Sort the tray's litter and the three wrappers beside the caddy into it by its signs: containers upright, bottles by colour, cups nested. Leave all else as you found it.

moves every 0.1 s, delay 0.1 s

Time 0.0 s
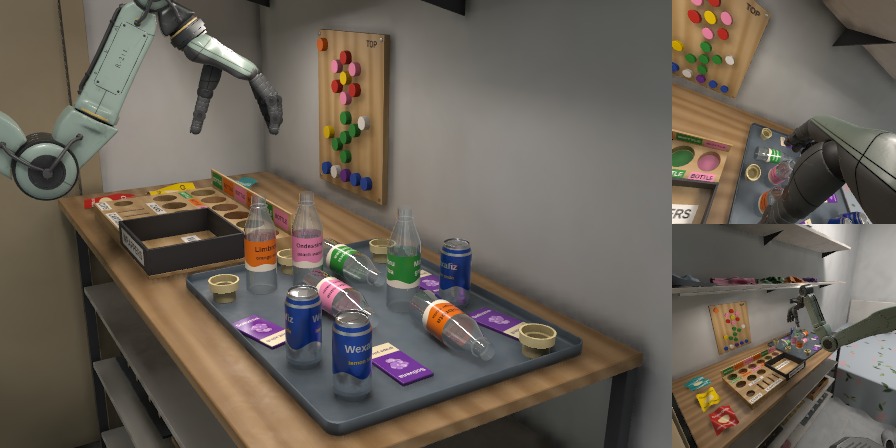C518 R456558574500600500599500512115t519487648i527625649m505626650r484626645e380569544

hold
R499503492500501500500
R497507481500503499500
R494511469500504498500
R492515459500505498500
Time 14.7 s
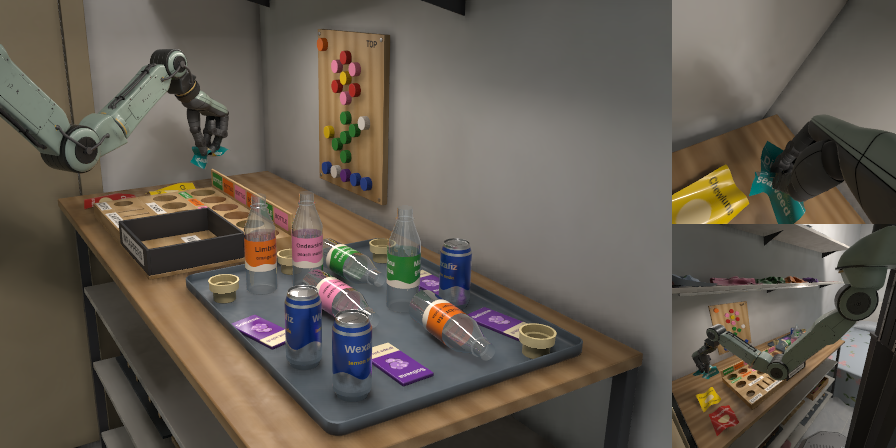C518 R412596716500600500561500579000t519545649i531558650m508559650r487550569e359582628

R474484455r500501498
R474487454499500500500r500502498
R478491460
R483495469500500500500
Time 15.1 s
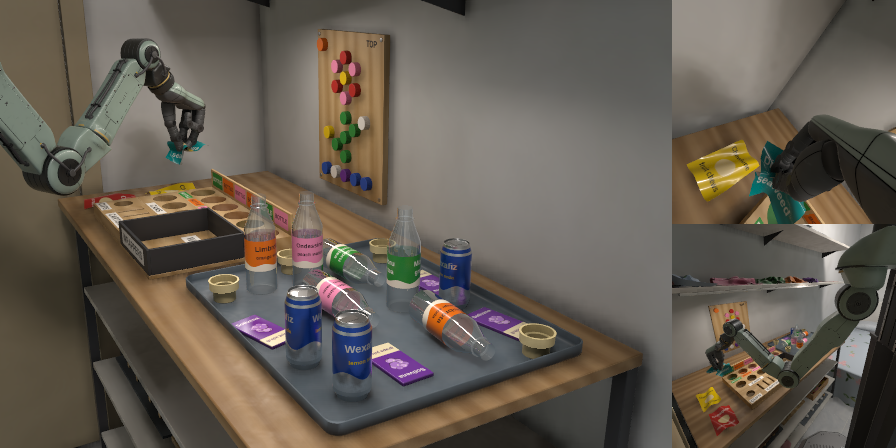C518 R402591697500600501561499579000t519545649i531558650m508559650r486552567e353591617

R490498482
R497500493
hold
hold
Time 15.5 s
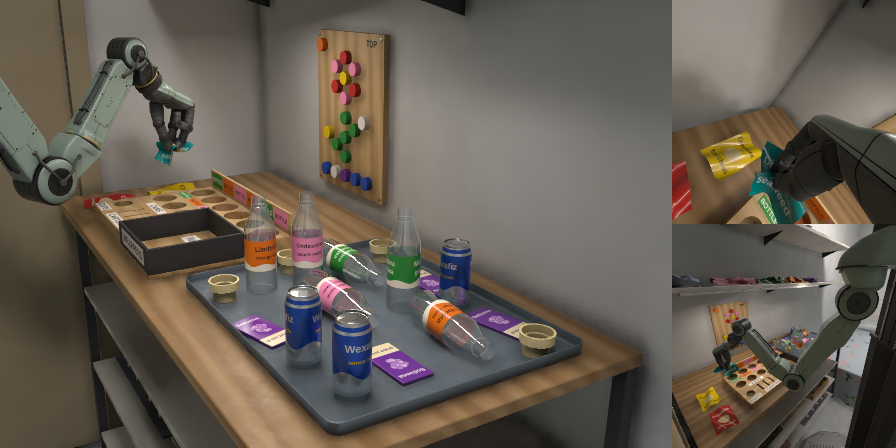C518 R400591694500600501561499579000t519545649i531558650m508559650r487552567e351593614

hold
R500497500
R500491500e500492500
R500484500e499484499
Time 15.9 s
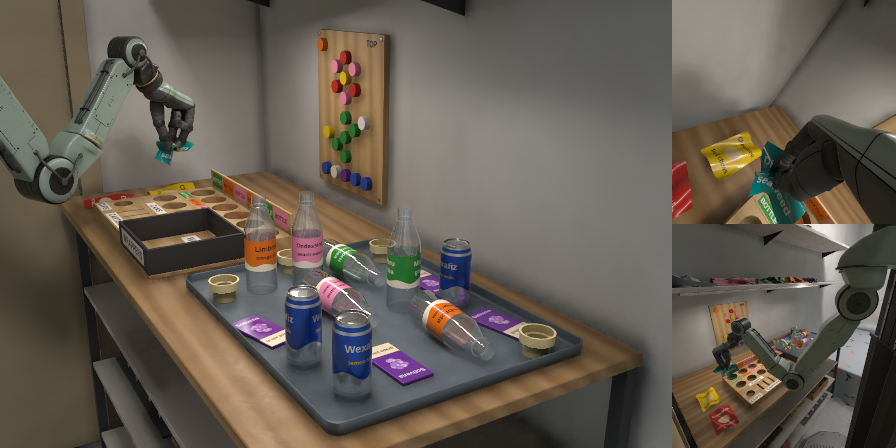C518 R400588694500600501561499579000t519545649i531558650m508559650r487552567e352591615

R500478500e500479500
R500474500e501478502
R500475500e501478502
R500479500e500480500
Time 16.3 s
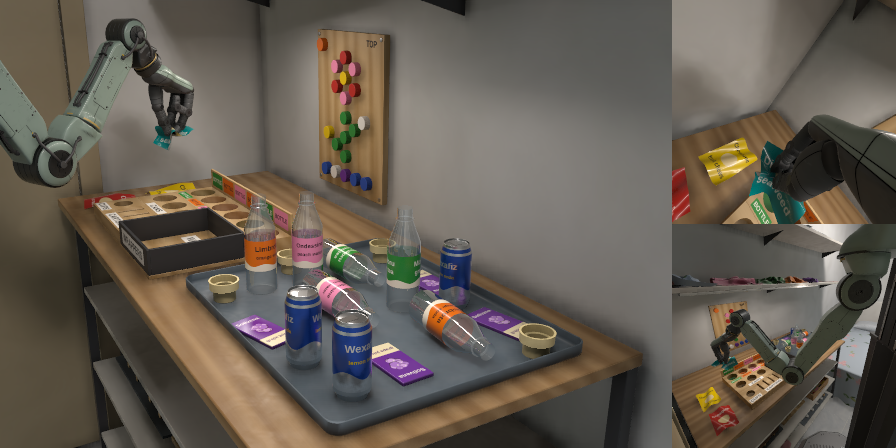C518 R400577694500600501561499579000t519545649i531558650m508559650r487552567e352581615

R500481500e499481499
R500480500e499480500
R500480500e499480500
R500481500e499480499
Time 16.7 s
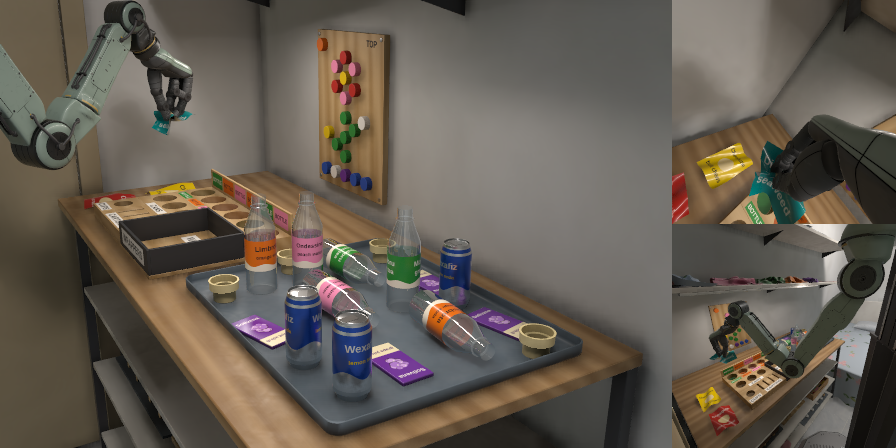C518 R400569694500600501561499579000t519545649i531558650m508559650r487552567e352572615

R500481500e499480499
R500481500e499481499
R500485500e498483497
R500493500e498490497
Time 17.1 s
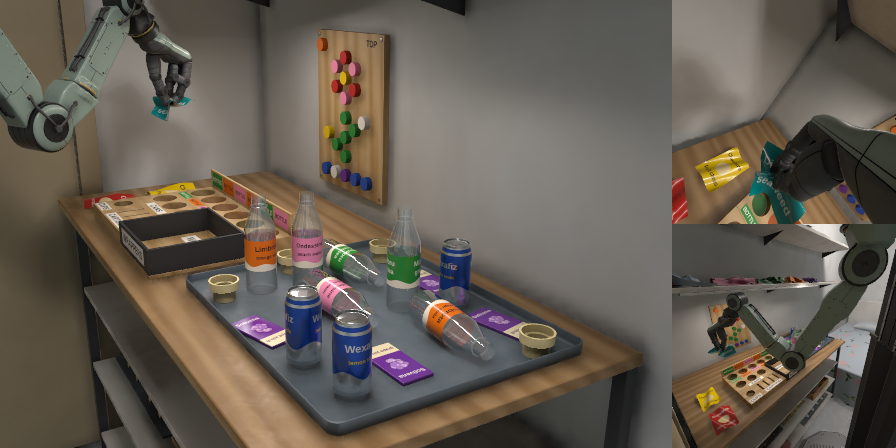C518 R400561694500600501561500579000t519545649i531558650m508559650r487552567e352563615

hold
hold
hold
hold
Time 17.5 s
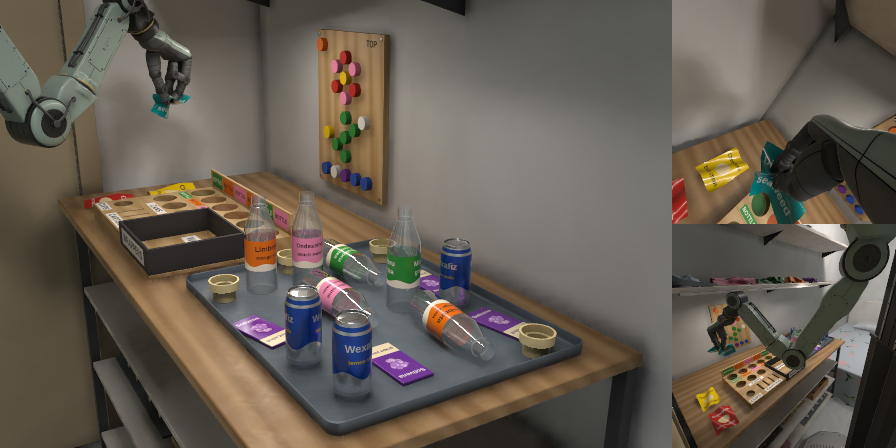C518 R400561694500600501561500579000t519545649i531558650m508559650r487552567e351563614

R503506488500499500500
R508514475500498500500
R512521463500497500500
R513524456500496500500
